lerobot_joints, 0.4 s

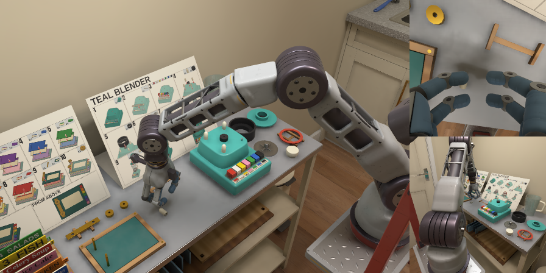R joints -43 42 83 -7 57 118, 789 416 50, 5 -10 -99, 34 -94 11, 23, tips 19 -19 131, 18 19 131, -18 19 130, -18 -19 131. Torso joints 314. Base. Camera 139 881 924, 56 -54 -63, -68 -73 2
{"j1.pos": -43.4, "j2.pos": 41.8, "j3.pos": 83.5, "j4.pos": -7.2, "j5.pos": 57.0, "j6.pos": 117.6, "grip.pos": 18, "thumb_x.pos": 18.8, "thumb_y.pos": -19.4, "thumb_z.pos": 130.6, "index_x.pos": 18.4, "index_y.pos": 19.3, "index_z.pos": 130.9, "middle_x.pos": -18.4, "middle_y.pos": 19.3, "middle_z.pos": 130.1, "ring_x.pos": -18.4, "ring_y.pos": -19.4, "ring_z.pos": 130.6, "t1.pos": 314.1, "forward.pos": 0.0, "left.pos": 0.0, "turn_left.pos": 0.0}

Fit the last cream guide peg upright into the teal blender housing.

{"j1.pos": -42.2, "j2.pos": 43.7, "j3.pos": 83.2, "j4.pos": -0.2, "j5.pos": 53.0, "j6.pos": 132.0, "grip.pos": 18, "thumb_x.pos": 18.8, "thumb_y.pos": -20.0, "thumb_z.pos": 130.5, "index_x.pos": 18.4, "index_y.pos": 19.4, "index_z.pos": 130.8, "middle_x.pos": -18.4, "middle_y.pos": 19.5, "middle_z.pos": 130.2, "ring_x.pos": -18.4, "ring_y.pos": -19.6, "ring_z.pos": 130.7, "t1.pos": 314.1, "forward.pos": 0.1, "left.pos": 0.0, "turn_left.pos": 0.0}
